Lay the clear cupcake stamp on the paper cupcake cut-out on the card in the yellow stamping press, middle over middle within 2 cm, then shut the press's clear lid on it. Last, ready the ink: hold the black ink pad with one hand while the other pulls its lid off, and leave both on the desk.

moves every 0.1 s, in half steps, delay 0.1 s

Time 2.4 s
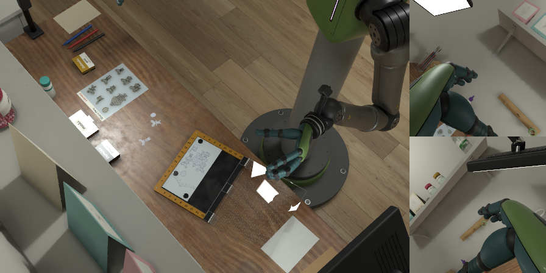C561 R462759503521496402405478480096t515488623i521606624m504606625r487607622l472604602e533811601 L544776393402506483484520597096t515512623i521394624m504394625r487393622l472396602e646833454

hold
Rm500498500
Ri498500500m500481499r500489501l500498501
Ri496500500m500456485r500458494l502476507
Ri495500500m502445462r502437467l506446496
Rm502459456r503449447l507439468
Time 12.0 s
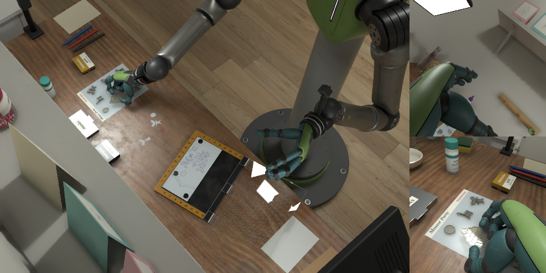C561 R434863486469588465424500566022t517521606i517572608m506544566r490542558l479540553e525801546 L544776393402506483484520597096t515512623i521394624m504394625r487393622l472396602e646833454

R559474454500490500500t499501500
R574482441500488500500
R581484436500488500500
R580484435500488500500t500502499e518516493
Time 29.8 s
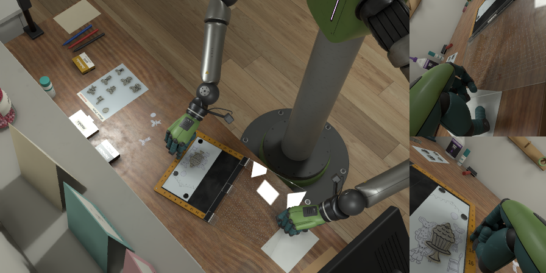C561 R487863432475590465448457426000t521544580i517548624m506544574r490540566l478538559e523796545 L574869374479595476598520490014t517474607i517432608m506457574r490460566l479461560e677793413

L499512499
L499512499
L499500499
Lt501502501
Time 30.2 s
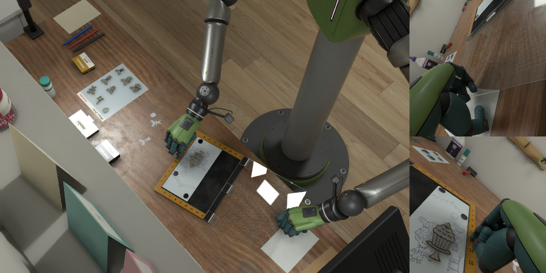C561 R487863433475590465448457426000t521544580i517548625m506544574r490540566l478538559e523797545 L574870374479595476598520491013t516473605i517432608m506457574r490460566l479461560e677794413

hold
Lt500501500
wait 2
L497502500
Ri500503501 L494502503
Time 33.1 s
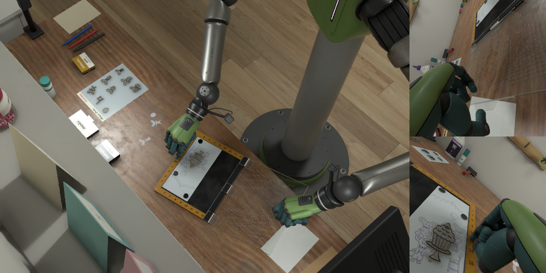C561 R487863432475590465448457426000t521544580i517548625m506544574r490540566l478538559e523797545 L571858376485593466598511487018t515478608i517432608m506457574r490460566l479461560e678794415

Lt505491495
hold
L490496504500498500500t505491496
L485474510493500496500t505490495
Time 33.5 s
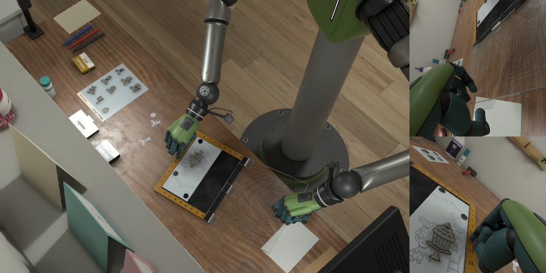C561 R487863432475590465448457426000t521544580i517548625m506544574r490540566l478538559e523797545 L571856376486592464599510486017t516477607i517432608m506457574r490460566l479461560e678794415

L479452516486504492500e490530519
L473442519481504490500t506490496e482538519
L468442522480504489500t506491496e471542513
L465446525481506488500e466530498
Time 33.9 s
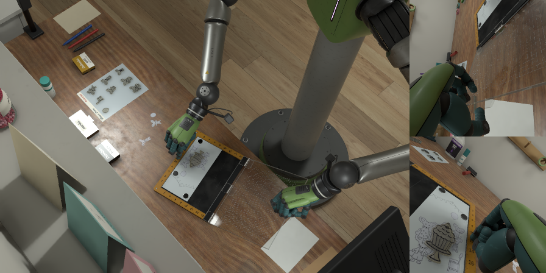C561 R487863432475590465448457426000t521544580i517548625m506544574r490540566l478538559e523797545 L569847378490589455599503483016t516476606i517432608m506457574r490460566l479461560e677799417

L464450526483508486500t506491497e462514482
L461454529483508486500e453522482
L457458530483508486500e446522481
L454462533483510483500t507491497
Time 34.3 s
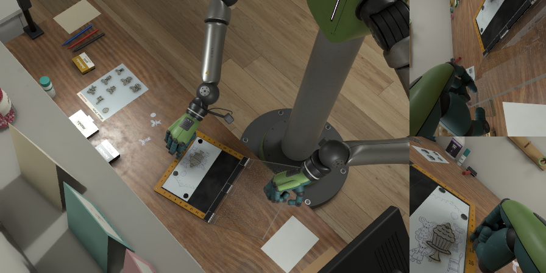C561 R487863433475590465448457426000t521544580i517548625m506544574r490540566l478538559e523797545 L563835381495582443597490478016t516476606i517432608m506457574r490460566l479461560e669803415

Ri500503500 L452468535483510480500
L448472536481508479500
Ri500502500 L448476536480508478500
Ri499507502 L448482539481510476500t508491497
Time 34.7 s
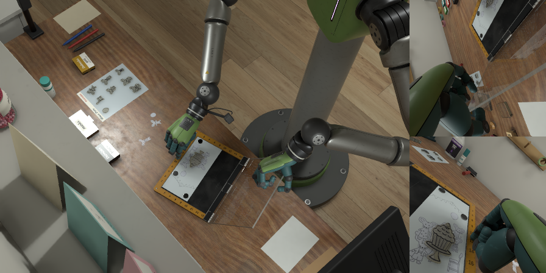C561 R487863432475590465448457426000t521544580i517549624m506544574r490540566l478538559e523797545 L554825387502573432593473474016t516476607i517432608m506457574r490460566l479461560e654802405

Ri500501501 L448486539481510476500
L445490539481510476500e398506487
R499528501i500500501 L443492539483512475500t508491498
R500518506 L444498540483512475500e398506504
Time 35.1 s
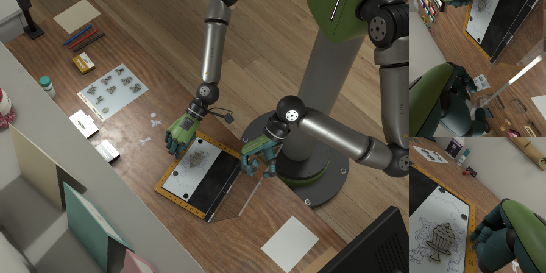C561 R487863432475590465448457426000t521544580i517549624m506544574r490540566l478538559e523797545 L543818394508561421584453473016t516476607i517432608m506457574r490460566l479461560e633802400

R497502511i500503501 L444502540483512475500e401490502
R490476524501502496500i500499500 L445506539484512473500e405476497
R488452538500504494500i500498499 L445508539484512473500t508490497e407470501
R484454557498506490500 L447514540483512472500e410468507
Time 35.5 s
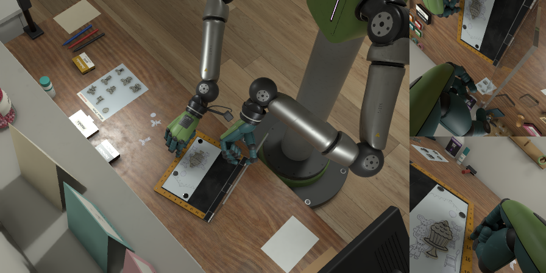C561 R486861435476591466447458426000t521544580i517549625m506544574r490540566l478538559e520795548 L532815401512548413571435474017t517477608i517432608m506457574r490460566l479461560e611799400

R483470570496508485500i500499500 L448516539485512472500e414468511
R479480577495508482500 L451520536487510473500e422470517
R479482580497510480500 L457522533487510476500e430474521
R479482580495510479500 L459522530488508478500e437476522
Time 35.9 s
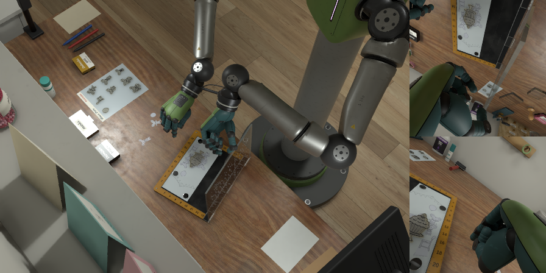C561 R483854450483592464439462431000t521544580i517548625m506544574r490540566l478538559e512789564 L520816409513534407553419477017t518477607i517432608m506457574r490460566l479461560e592792402

R479482582495510479500 L462520527491506478500t507493498i500497500e440476525
R479482580495510482500 L466512526491504483500t506494498e447474523
R479484580497510480500 L469504523494502489500i500497500e452472521
R479484580495510479500 L475498517497500494500t502500500i499496500e466476515
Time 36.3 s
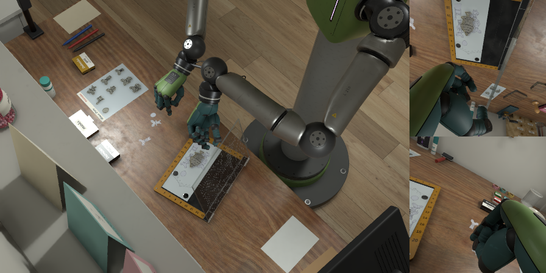C561 R479850467494592462428469437000t521544580i517548625m506544574r490540566l478538559e509783581 L512818414513525404539409482016t521475607i517430608m506457574r490460566l479461560e578786407

R477482581494510480500 L482496510500500500500t498504500e480480506
R480484581495510482500 L490498504503500508500t494508501e496480493
R480482581497510480500 L494504503509500514500t494506500i500499499e507480484
R480484581497510480500 L492510503514494517500t496504500e505482486
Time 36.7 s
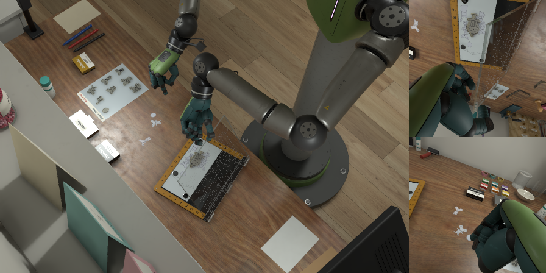C561 R474846485504591458420478444000t521544580i517548624m506544574r490540566l478538559e509776596 L508818417513524404538409482020t521476606i516426608m506457574r490460566l479461560e573781409

R479484580497510480500 L486516509517488517500t498502500e498484493
R479484580495510479500 L476526516517486517500i500501500e490490504
R477482581494510480500 L469536520519486515500
R480484581495510482500 L464548523519486515500
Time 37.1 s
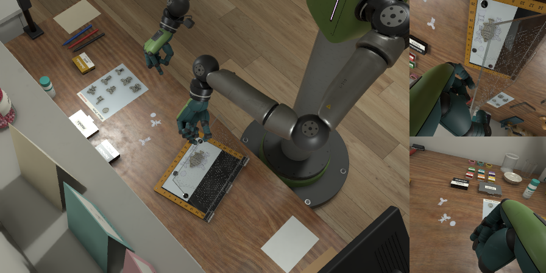C561 R470842502514588455413489451000t521544580i517548624m506544574r490540566l478538559e510766609 L504822419516537408551417476024t517480606i516425607m506457574r490460566l479461560e573778407

R483486575497510480500 L462556525517486517500
R485488558498508484500 L464560523516486515500
R488490541498506490500 L468564522519486515500i500502500
R496496521 L473568519517486517500
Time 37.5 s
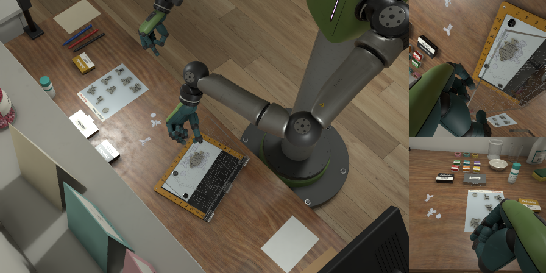C561 R466839518522584450409499458000t521544580i517548624m506544574r490540566l478538559e511752615 L497834425521550416563427472024t516480606i516425607m506457574r490460566l479461560e570784413

L476570516517486517500
L480568512517486517500
L487564510517486517500
L492558506517486517500
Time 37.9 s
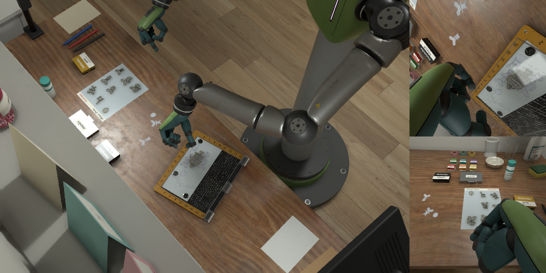C561 R466838521523583450409501459000t521544580i517548624m506544574r490540566l478538559e511748614 L492850429523563426574439471024t516480606i516426608m506457574r490460566l479461560e570791418

L496550504517488517500e527542509
L499538501517486517500e537556516
L500528500516486515500e537554519
L501514499510492510500e523532511
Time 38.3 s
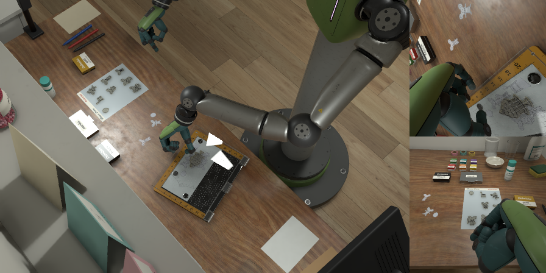C561 R466838521523583450409501459000t521544580i517548624m506544574r490540566l478538559e511748614 L490861430522575438584453473024t516480606i516426608m506457574r490460566l479461560e576800421

hold
hold
L500500500
hold
L497500503
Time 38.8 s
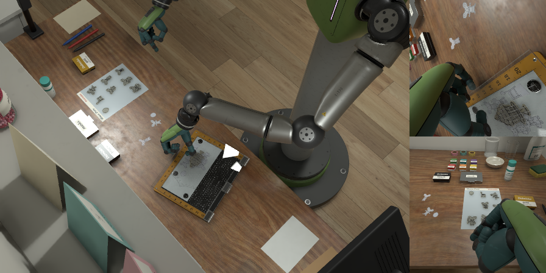C561 R466838521523583450409501459000t521544580i517548624m506544574r490540566l478538559e511748614 L491863430521579442586457474024t516480606i516426608m506457574r490460566l479461560e579804423

L496502504i500501499
L496504501
L499508501
L499508501
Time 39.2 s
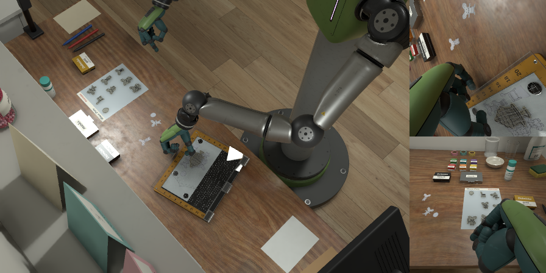C561 R466838521523583450409501459000t521544580i517548624m506544574r490540566l478538559e511748614 L490864431521578442586457474024t516480606i516427607m506457574r490460566l479461560e578805424

L500510500
L500510500
L500510500
L500508500
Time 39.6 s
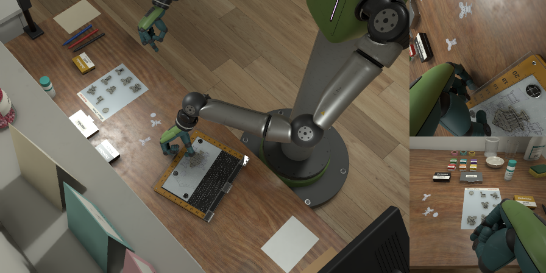C561 R466838521523583450409501459000t521544580i517548624m506544574r490540566l478538559e511748614 L490866431521579442586457474024t516480606i516426607m506457574r490460566l479461560e578805424

L500508500i500499500
L500510500
L501512501
L501500501i500498501
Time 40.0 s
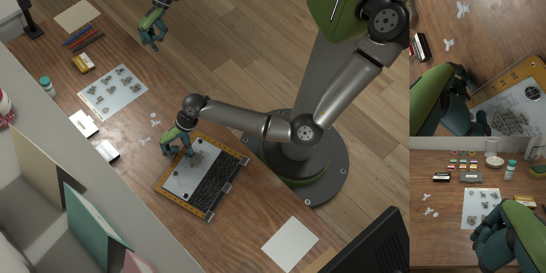C561 R466838521523583450409501459000t521544580i517548624m506544574r490540566l478538559e511748614 L490868431521579442587458473023t516480606i517427607m506457574r490460566l479461560e578806425

L503498500
Li500498501
hold
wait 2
L496498501
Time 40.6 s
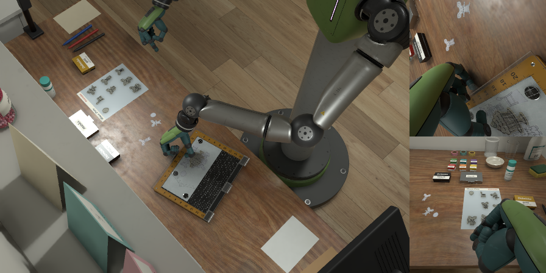C561 R466838521523583450409501459000t521544580i517548624m506544574r490540566l478538559e511748614 L490867431521579442587458473024t516480606i516426608m506457574r490460566l479461560e578806425

L494496503
L493496504
L493498504
L494498503
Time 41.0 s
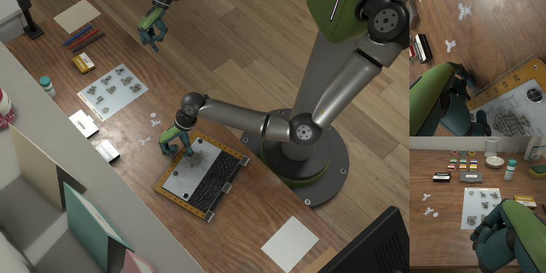C561 R466838521523583450409501459000t521544580i517548624m506544574r490540566l478538559e511748614 L489867432521579442586457473025t516480606i517425608m506457574r490460566l479461560e577805425

L496498501i499501499
L496500501
L496500501
L496500501i500501500
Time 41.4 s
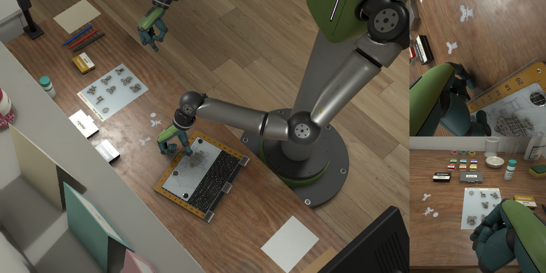C561 R466838521523583450409501459000t521544580i517548624m506544574r490540566l478538559e511748614 L488867432521579442586457474024t516480606i516425607m506457574r490460566l479461560e576805426

L496500504
L496500504
L494500503
L494500503
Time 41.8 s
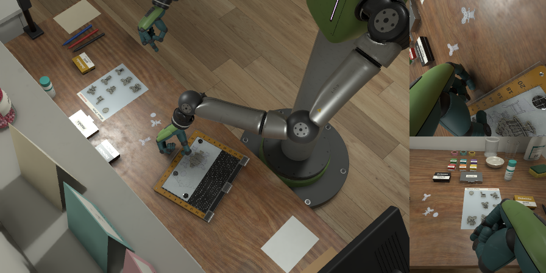C561 R466838521523583450409501459000t521544580i517548624m506544574r490540566l478538559e511748614 L487867433521579442586457474024t516480606i516426608m506457574r490460566l479461560e575805427

L493498504
L493488504
L493474504
L490456507
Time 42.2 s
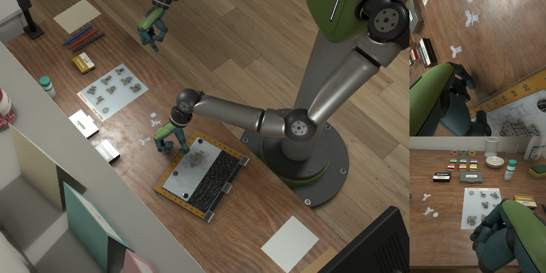C561 R466838521523583450409501459000t521544580i517548624m506544574r490540566l478538559e511748614 L485865434521579442586457474024t516480606i516426608m506457574r490460566l479461560e574804428

L486438509
L483422512
L485418513
L487430510
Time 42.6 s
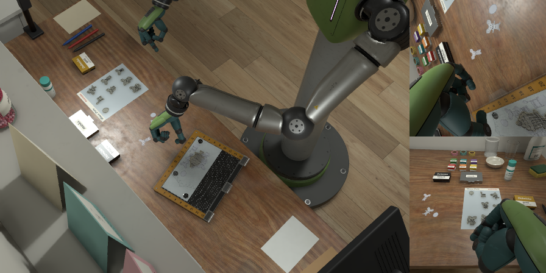C561 R466838521523583450409501459000t521544580i517548624m506544574r490540566l478538559e511748614 L482850436521579442587458474024t516480606i516426608m506457574r490460566l479461560e571800427

L490450507
L496476504
hold
L500500500
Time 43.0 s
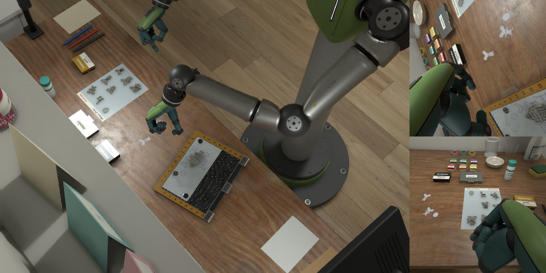C561 R466838521523583450409501459000t521544580i517548624m506544574r490540566l478538559e511748614 L480841437521579442587457474024t516480606i516426608m506457574r490460566l479461560e568796427

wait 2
Lt500502504i499497506
Lt501509512i498487514
Lt500520517i498476516
Lt500527512i500474509
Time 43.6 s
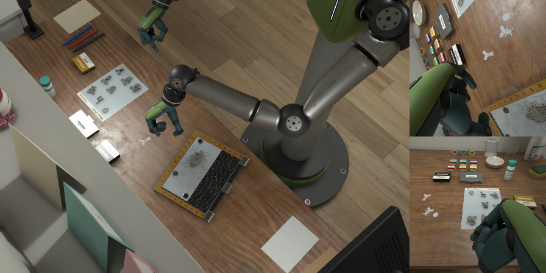C561 R466838521523583450409501459000t521544580i517548624m506544574r490540566l478538559e511748614 L480842437521579442587457474034t517486615i514416619m506457574r490460566l479461560e567796427

Lt501521505
Lt498512499i501494499
hold
hold
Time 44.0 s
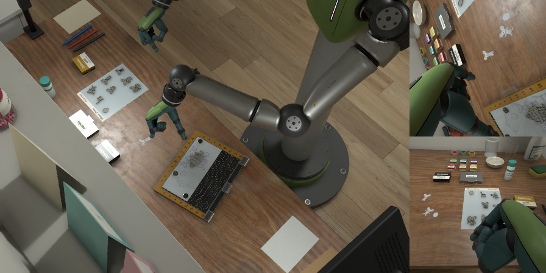C561 R466838521523583450409501459000t521544580i517548624m506544574r490540566l478538559e511748614 L480842437521579442587457474070t516511623i515395624m506457574r490460566l479461560e567796427

hold
hold
L499502504503502500500
L496504513506506500500
L492508523510510501500
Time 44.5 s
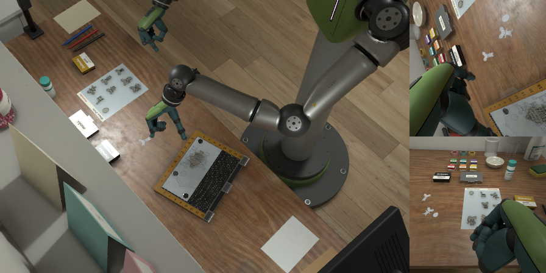C561 R466838521523583450409501459000t521544580i517548624m506544574r490540566l478538559e511748614 L480842438521579443586458472071t515512623i515395624m506457574r490460566l479461560e568796427

L486512534517514503500e500500500
L484512546524520504500
L482510555528522505500
L478510568533524509500e502508507
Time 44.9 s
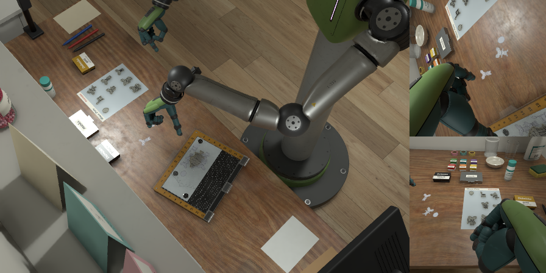C561 R466838521523583450409501459000t521544580i517548624m506544574r490540566l478538559e511748614 L477845447512587453582465456071t515512623i515395624m506457574r490460566l479461560e567797428

L474504575538524515500e501504504
L472494581544524518500e503508506
L469484587547522523500e502510510
L465472588550518529500e503512511
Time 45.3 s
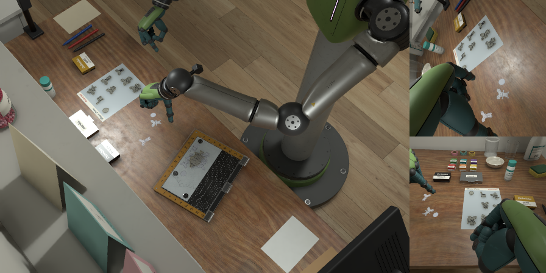C561 R466838521523583450409501459000t521544580i517548624m506544574r490540566l478538559e511748614 L470845465495598480575490434071t515512623i515395624m506457574r490460566l479461560e567798429

L460458581553514532500e503514514
L454444570553506535500e502514516
L449434556554498539500e503514514
L445428536554488539500e503514514
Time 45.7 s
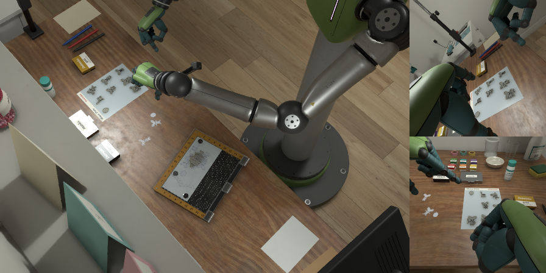C561 R466838521523583450409501459000t521544580i517548624m506544574r490540566l478538559e511748614 L460835484471594520566535434071t515512623i515395624m506457574r490460566l479461560e568801432

L442428511551478536500e504516515
L442432488549468533500e506516517
L443444461547458529500e506516517
L445460439543450519500e506516517
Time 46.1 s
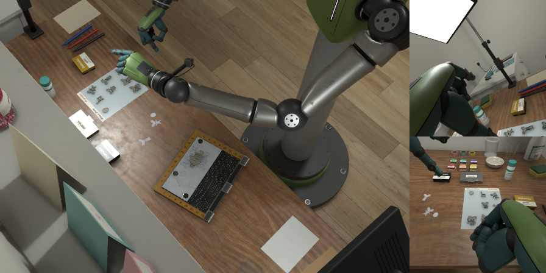C561 R466838521523583450409501459000t521544580i517548624m506544574r490540566l478538559e511748614 L446819486442570542562571467071t515512623i515395624m506457574r490460566l479461560e568804436

L452482420538444509500e505516518
L462504410535442501500
L472530406532444490500e505516518
L483546408529446481500e503512520
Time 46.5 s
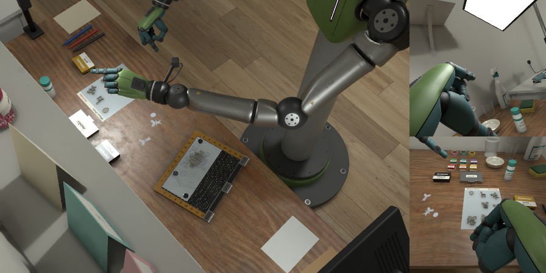C561 R466838521523583450409501459000t521544580i517548624m506544574r490540566l478538559e511748614 L435816467423556531562577514071t515512623i515395624m506457574r490460566l479461560e569807439

L496566418526448473500e503512517
L507572432525454468500e500510517
L515574447523462464500e499506516
L521574461522470463500e497504514
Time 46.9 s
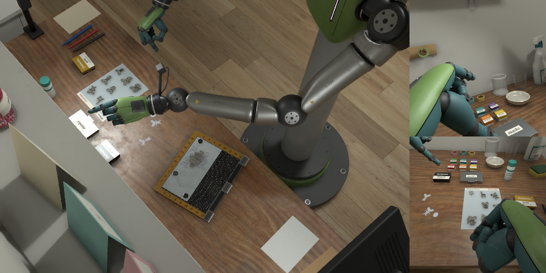C561 R466838521523583450409501459000t521544580i517548624m506544574r490540566l478538559e511748614 L435830449427567515564557552071t515512623i515395624m506457574r490460566l479461560e570809443

L524566478522478463500e496502513
L525558491521484464500e496500513
L524550501519490469500e495500511
L524542510519494471500
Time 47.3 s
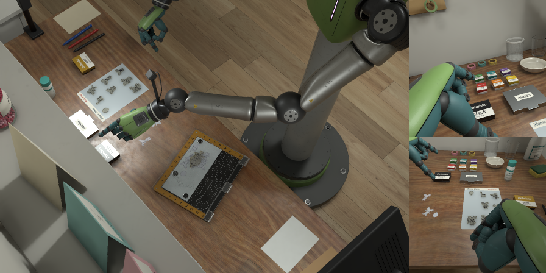C561 R466838521523583450409501459000t521544580i517548624m506544574r490540566l478538559e511748614 L442845445445582517566530569071t515512623i515395624m506457574r490460566l479461560e569810445

L520532514517496474500
L517524514512498481500
L514518511511500486500
L510512507507500490500
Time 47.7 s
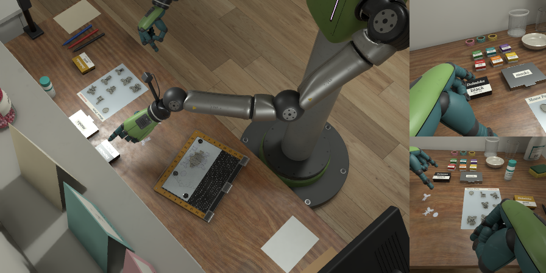C561 R466838521523583450409501459000t521544580i517548624m506544574r490540566l478538559e511748614 L447852448459587526567510573071t515512623i515395624m506457574r490460566l479461560e568809447

L504504504503500494500
L503502503
hold
hold
hold
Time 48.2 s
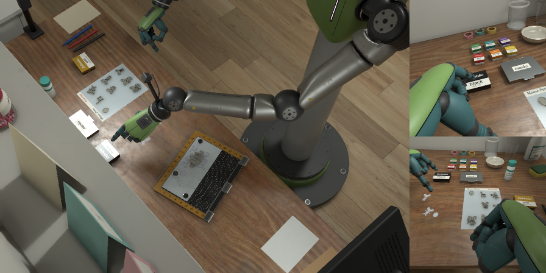C561 R466838521523583450409501459000t521544580i517548624m506544574r490540566l478538559e511748614 L448853449462588528568506574071t515512623i515395624m506457574r490460566l479461560e568809447

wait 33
L499502499
L494508497
L493518496
L490528493
L487532490
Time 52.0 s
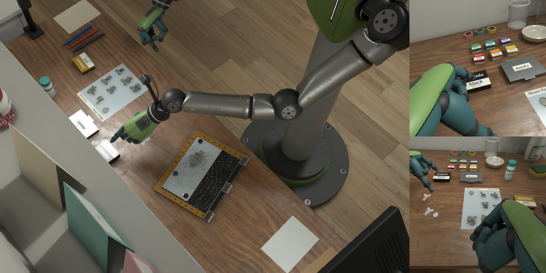C561 R466838521523583450409501459000t521544580i517548624m506544574r490540566l478538559e511748614 L447855449462588528568506573071t515512623i515395624m506457574r490460566l479461560e567808448

L489526495
L496518499
L500508500
hold
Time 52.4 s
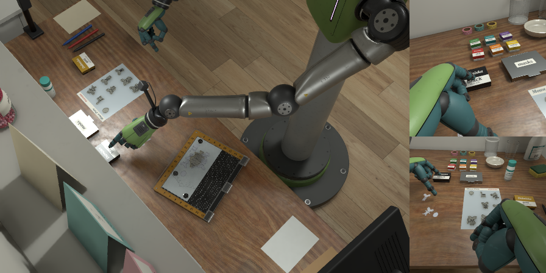C561 R466838521523583450409501459000t521544580i517548624m506544574r490540566l478538559e511748614 L445861448462588528568506573071t515512623i515395624m506457574r490460566l479461560e564806450

hold
L500500500
hold
L500502500
L500504500
L500506500
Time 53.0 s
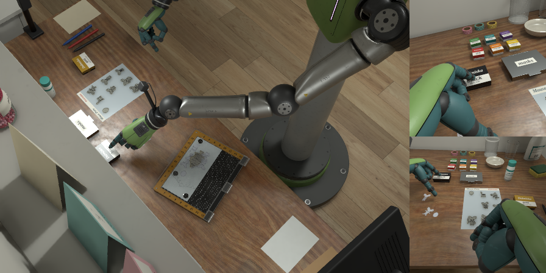C561 R466838521523583450409501459000t521544580i517548624m506544574r490540566l478538559e511748614 L445862447462588528568506573071t515512623i515395624m506457574r490460566l479461560e564806450

L500508500
L500508500
L500508500
L500508500
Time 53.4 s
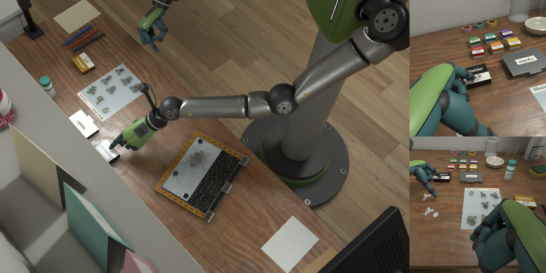C561 R466838521523583450409501459000t521544580i517548624m506544574r490540566l478538559e511748614 L445863448462588528568506573071t515512623i515395624m506457574r490460566l479461560e564806450

L500508500
L500508500
L500510500i500499500
L500500500
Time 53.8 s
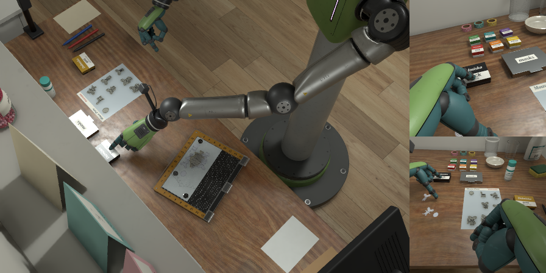C561 R466838521523583450409501459000t521544580i517548624m506544574r490540566l478538559e511748614 L445864448462588528568506573071t515512623i515395624m506457574r490460566l479461560e564806451

hold
hold
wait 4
Li500501500
hold
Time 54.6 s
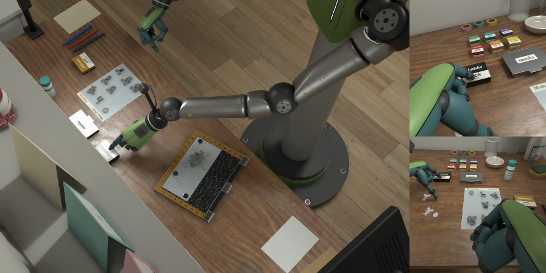C561 R466838521523583450409501459000t521544580i517548624m506544574r490540566l478538559e511748614 L445864448462588528568506573071t515512623i515394623m506457574r490460566l479461560e564806451

L506502500501500499500
L513502501
L524502504
L537504508i499502500
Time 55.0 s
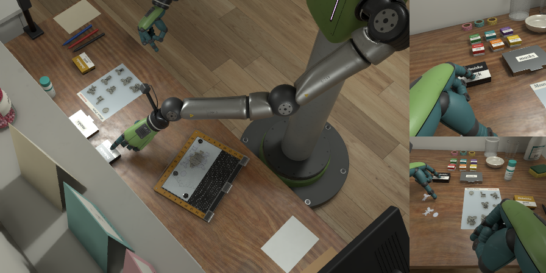C561 R466838521523583450409501459000t521544580i517548624m506544574r490540566l478538559e511748614 L447864448462588528568505573072t515512623i516394623m506457574r490460566l479461560e565807450

L537504508
L530502507i499503501
L518502504i499505501
Li499507502
